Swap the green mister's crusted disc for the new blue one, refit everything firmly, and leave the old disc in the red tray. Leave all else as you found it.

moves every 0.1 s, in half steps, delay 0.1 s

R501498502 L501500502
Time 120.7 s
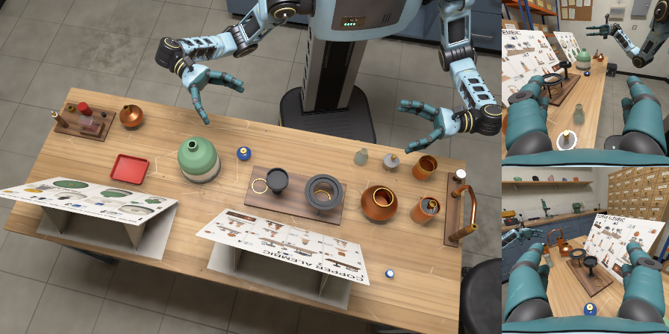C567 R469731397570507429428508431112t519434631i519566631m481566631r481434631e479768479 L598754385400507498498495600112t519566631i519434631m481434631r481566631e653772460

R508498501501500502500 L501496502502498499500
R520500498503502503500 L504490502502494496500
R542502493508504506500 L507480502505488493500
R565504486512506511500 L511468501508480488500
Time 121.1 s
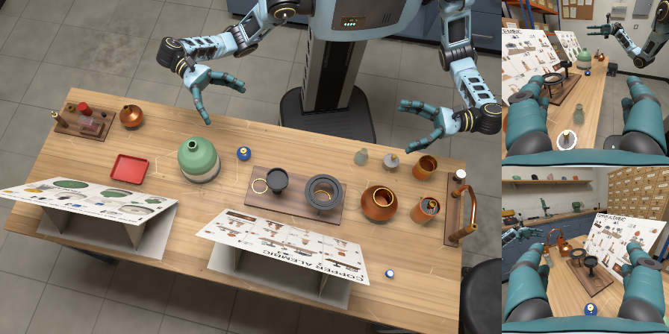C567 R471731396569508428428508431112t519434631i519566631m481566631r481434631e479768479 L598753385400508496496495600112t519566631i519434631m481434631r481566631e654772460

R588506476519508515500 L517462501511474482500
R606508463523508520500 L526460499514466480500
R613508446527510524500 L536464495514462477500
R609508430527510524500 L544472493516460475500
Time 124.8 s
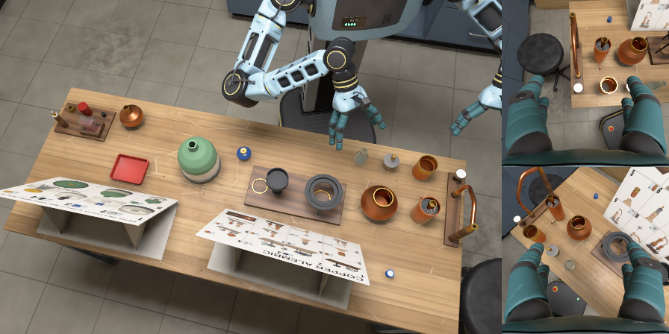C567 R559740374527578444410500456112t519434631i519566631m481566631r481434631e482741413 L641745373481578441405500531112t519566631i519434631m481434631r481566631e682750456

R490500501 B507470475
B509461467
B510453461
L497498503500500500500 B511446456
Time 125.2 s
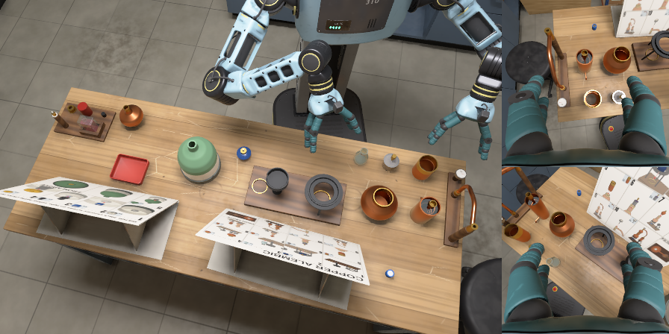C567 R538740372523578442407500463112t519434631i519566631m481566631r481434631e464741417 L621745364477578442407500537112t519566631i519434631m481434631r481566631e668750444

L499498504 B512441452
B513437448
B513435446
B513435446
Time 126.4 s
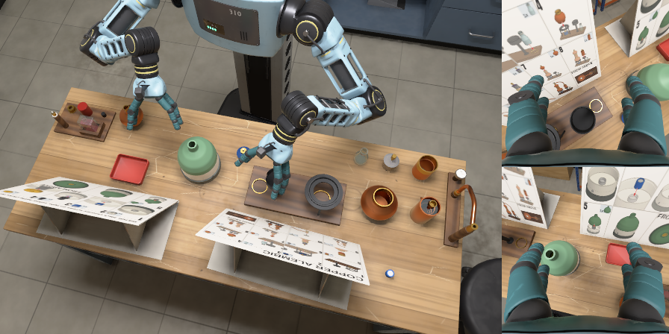C567 R419740388498578438400500504112t519434631i519566631m481566631r481434631e371741458 L491745347456578457431500572112t519566631i519434631m481434631r481566631e568750401

B502494495
hold
hold
hold
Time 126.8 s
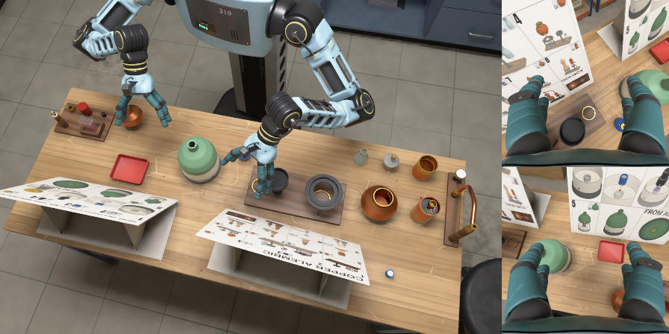C567 R414740390496578438400500506112t519434631i519566631m481566631r481434631e366741461 L485745347454578458432500574112t519566631i519434631m481434631r481566631e562750399

hold
hold
hold
hold
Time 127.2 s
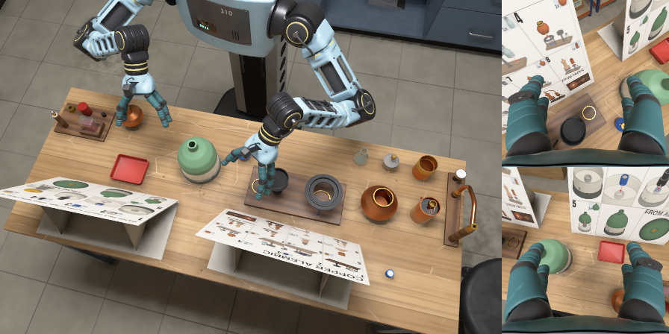C567 R413740389496578438400500506112t519434631i519566631m481566631r481434631e366741461 L485745347454578458432500574112t519566631i519434631m481434631r481566631e562750399

E503501
E518506
E546515
E579526
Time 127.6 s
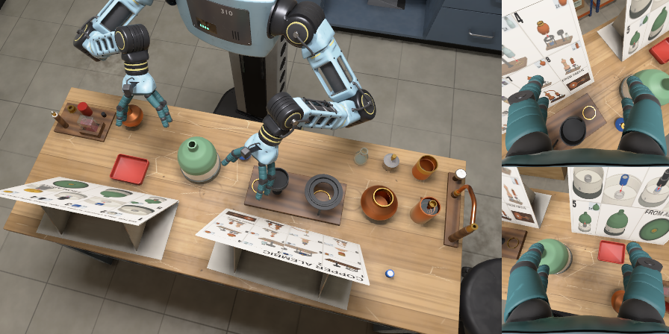C567 R413740389496578438400500506112t519434631i519566631m481566631r481434631e366741461 L485745347454578458432500574112t519566631i519434631m481434631r481566631e562750399

E610536
E631543
E640546
E635544
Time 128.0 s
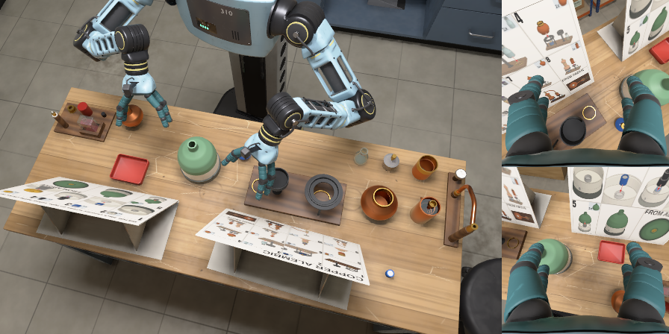C567 R413740389496578438400500506112t519434631i519566631m481566631r481434631e366741461 L485745347454578458432500574112t519566631i519434631m481434631r481566631e562750399

E619539
E591530
E556518
hold
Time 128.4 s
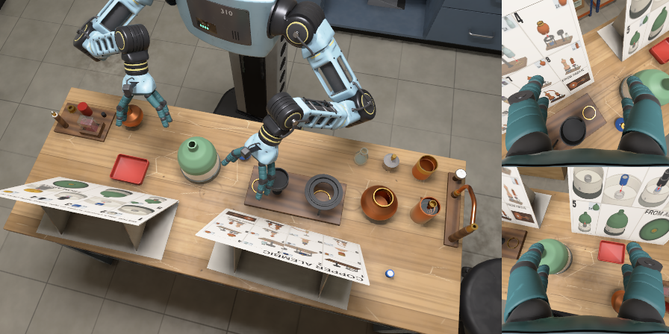C567 R413740389496578438400500506112t519434631i519566631m481566631r481434631e366741461 L485745347454578458432500574112t519566631i519434631m481434631r481566631e562750399

hold
hold
hold
hold
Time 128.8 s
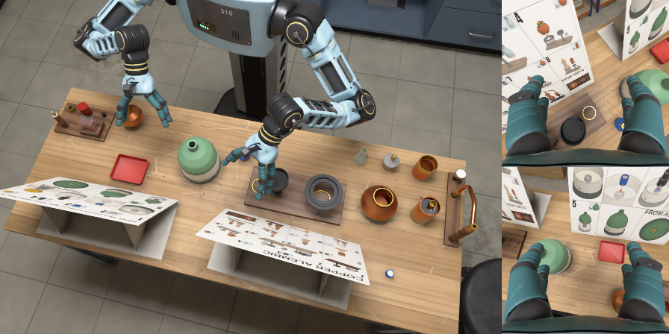C567 R413740389496578438400500506112t519434631i519566631m481566631r481434631e366741461 L485745347454578458432500574112t519566631i519434631m481434631r481566631e562750399

hold
R506500499500496500500t500504500i500495500m500495500r500505500
R515500495500490500500t500512500i500488500m500488500r500512500e495488497
R531502491500480500500t500512500e493482493
R546502484498472500500t500511500i500489500m500489500r500511500e498484486
R559504480498464500500t500511500i500489500m500489500r500511500
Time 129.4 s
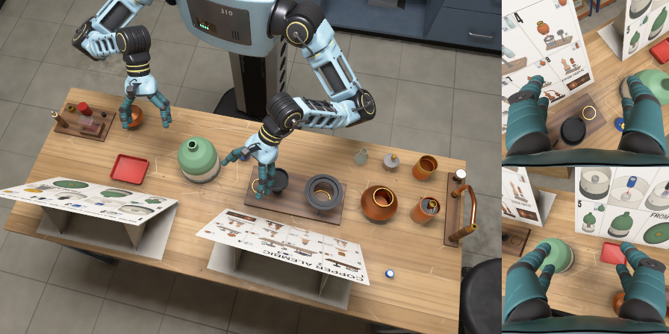C567 R418740388501578438400500497091t519447631i519554631m481554631r481446631e366739460 L485745347454578458432500574112t519566631i519434631m481434631r481566631e562750399

R571504474498456498500t500511500i500489500m500489500r500511500
R579506473500452498500t500511500i500489500m500489500r500511500
R582506470500450498500t500511500i500489500m500489500r500511500
R582508470498450498500t500511500i500489500m500489500r500511500
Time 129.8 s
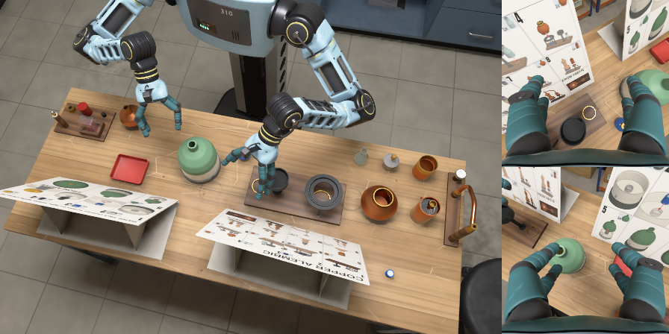C567 R428741384514578440403500476069t519458631i519544632m481544632r481456631e368739457 L485745347454578458432500574112t519566631i519434631m481434631r481566631e562750399

R578510471498452498500t500511500i500489500m500489500r500511500
R569514476498458498500t500505500i500495500m500495500r500505500
R557518480498466498500t500504500i500495500m500495500r500505500
R540520487498476498500t500503499i500497499m500497499r500503499
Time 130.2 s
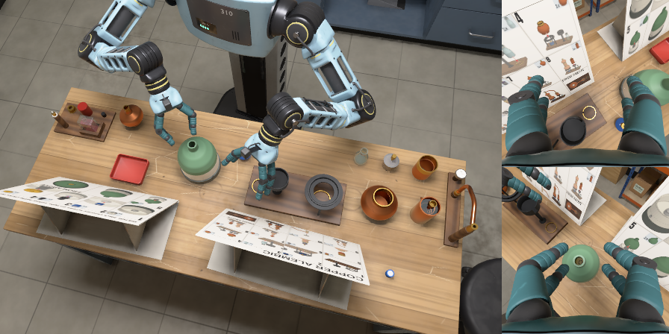C567 R441743379529578445412500453049t519469631i519534632m481534632r481466632e372739451 L485745347454578458432500574112t519566631i519434631m481434631r481566631e562750399

R525518492t500508498i500489498m500489498r500511498
R514512498t500503499i500496499m500496499r500504499
Rt500498500i500499500m500499500r500501500
R502502502500498500500t500496501
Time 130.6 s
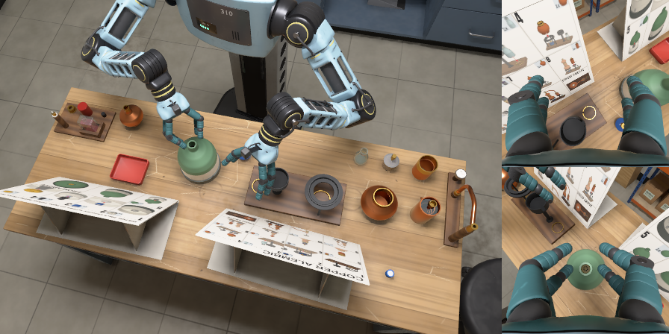C567 R445746378534578447416500446037t519474630i519527630m481527630r481473630e375740449 L485745347454578458432500574112t519566631i519434631m481434631r481566631e562750399

hold
hold
hold
R498508502
R498520502e504516510
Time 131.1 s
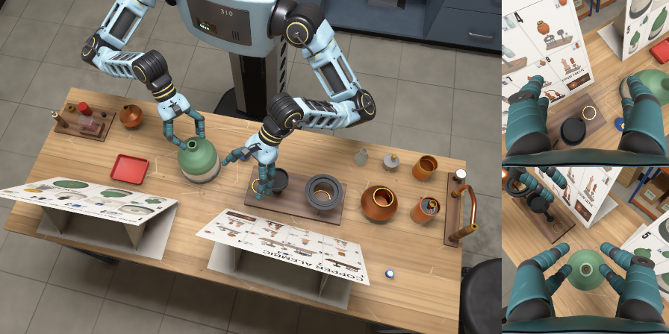C567 R446746377534578447416500445042t519470631i519529631m481529631r481471631e375740449 L485745347454578458432500574112t519566631i519434631m481434631r481566631e562750399

R498538502
R498550502
R499554504
R499550504
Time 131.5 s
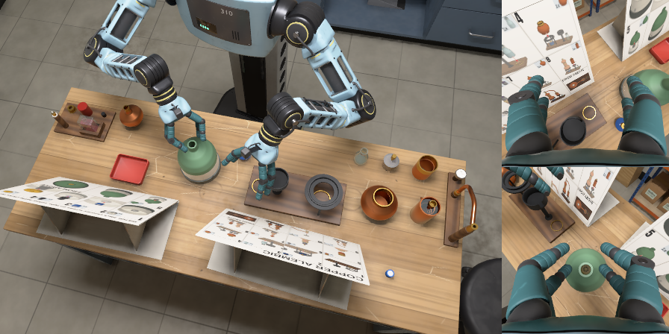C567 R445751377535578447416500445042t519470631i519529631m481529631r481471631e375743451 L485745347454578458432500574112t519566631i519434631m481434631r481566631e562750399

R498538502
R498528502
hold
hold
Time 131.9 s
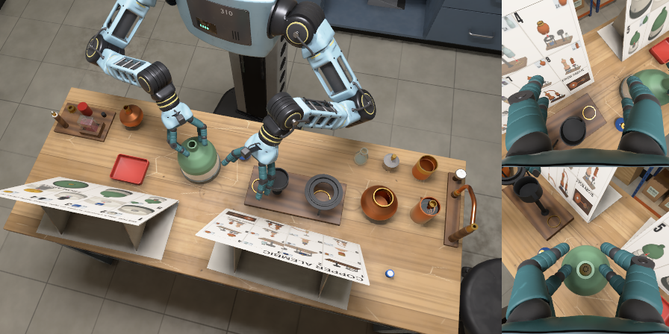C567 R445759377535578447416500445042t519470631i519529631m481529631r481471631e375746454 L485745347454578458432500574112t519566631i519434631m481434631r481566631e562750399

hold
hold
Rm500492500r500508500
hold
Rm500489498r500511498
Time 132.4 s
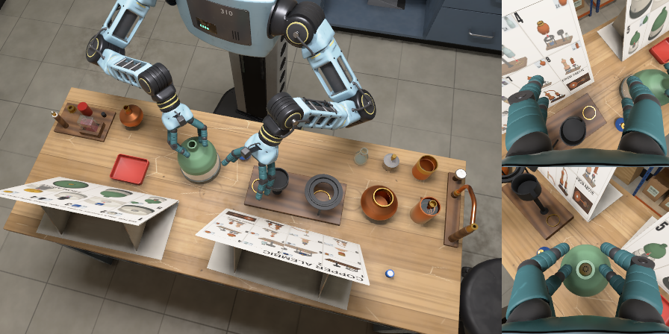C567 R445760377534578447416500445042t519470631i519529631m481528631r481472631e375746455 L485745347454578458432500574112t519566631i519434631m481434631r481566631e562750399

Rm500489498r500511498
Rm500489498r500511498
Rm500489497r500511497
Rm500489497r500511497
R500500502
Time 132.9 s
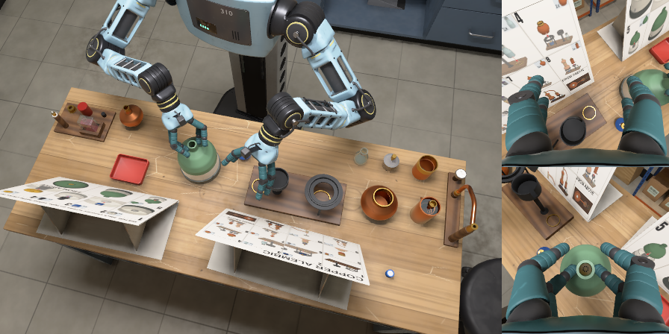C567 R445760377534578447416500445042t519470631i519529631m481520631r481480631e375746455 L485745347454578458432500574112t519566631i519434631m481434631r481566631e562750399

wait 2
R500492502
R500480502
R500460502
R499444506
R492436514500494500500
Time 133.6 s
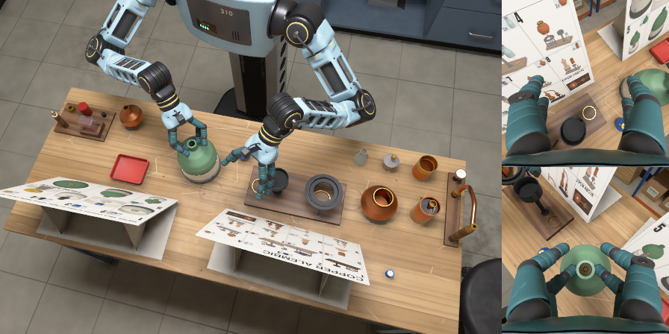C567 R445757377534578447416500445042t519470631i519529631m481520631r481480631e375745453 L485745347454578458432500574112t519566631i519434631m481434631r481566631e562750399

R484434523500486500500
R470446540500474500500
R459460556500464500500e464490539
R447478570500456500500
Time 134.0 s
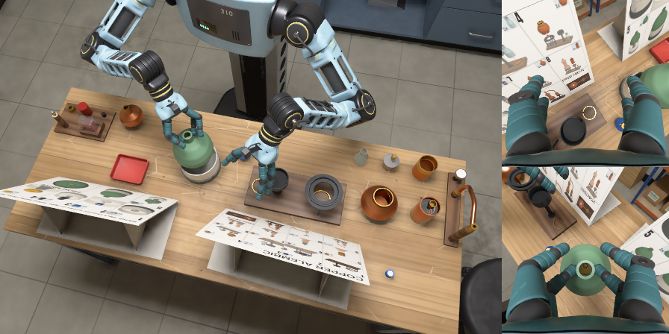C567 R443746381539578450421500438042t519470631i519529631m481520631r481480631e371741454 L485745347454578458432500574112t519566631i519434631m481434631r481566631e562750399

R442488579500452500500
R437496582500450500500
R437500584500448500500
R441510581502452500500
